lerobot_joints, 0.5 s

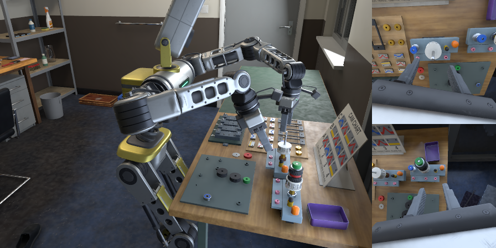R joints 130 67 -113 120 -86 72 38, 448 -252 278, 45 12 -88, 26 -97 0, 38. L joints 110 12 -108 73 -67 83 43, 503 40 211, -1 0 -100, -23 -97 0, 63. Torso joints 357. Base. Camera 472 -1044 703, -29 86 -43, 95 32 -2
{"right_j1.pos": 130.3, "right_j2.pos": 66.6, "right_j3.pos": -113.3, "right_j4.pos": 119.8, "right_j5.pos": -86.5, "right_j6.pos": 72.3, "right_j7.pos": 37.7, "right_grip.pos": 35, "left_j1.pos": 110.0, "left_j2.pos": 12.3, "left_j3.pos": -108.3, "left_j4.pos": 72.9, "left_j5.pos": -66.8, "left_j6.pos": 83.5, "left_j7.pos": 42.7, "left_grip.pos": 57, "t1.pos": 356.9, "forward.pos": 0.0, "left.pos": 0.0, "turn_left.pos": 0.0}

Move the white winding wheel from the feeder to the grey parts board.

{"right_j1.pos": 130.3, "right_j2.pos": 66.6, "right_j3.pos": -113.4, "right_j4.pos": 119.9, "right_j5.pos": -86.6, "right_j6.pos": 72.2, "right_j7.pos": 37.8, "right_grip.pos": 35, "left_j1.pos": 102.8, "left_j2.pos": 11.8, "left_j3.pos": -113.5, "left_j4.pos": 73.6, "left_j5.pos": -71.5, "left_j6.pos": 74.1, "left_j7.pos": 43.3, "left_grip.pos": 57, "t1.pos": 357.9, "forward.pos": -0.1, "left.pos": 0.0, "turn_left.pos": 0.0}
